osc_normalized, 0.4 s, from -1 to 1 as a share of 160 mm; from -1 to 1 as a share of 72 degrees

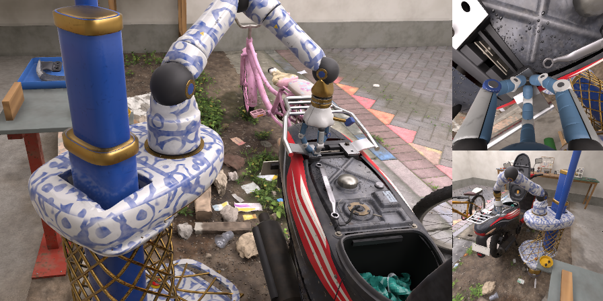R 428 -226 49, 0 0 -100, -97 26 0, 8, tips 0 -12 145, 11 6 145, -10 6 145. Base. Camera -672 -775 705, 68 55 -49, 64 -76 3

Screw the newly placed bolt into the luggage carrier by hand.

[0.002, -0.001, -0.003, 0.000, 0.000, 0.000, 0.76, 0.000, -0.079, 0.024, 0.095, 0.050, 0.045, -0.088, 0.050, 0.041, 0.000, 0.000, 0.000]
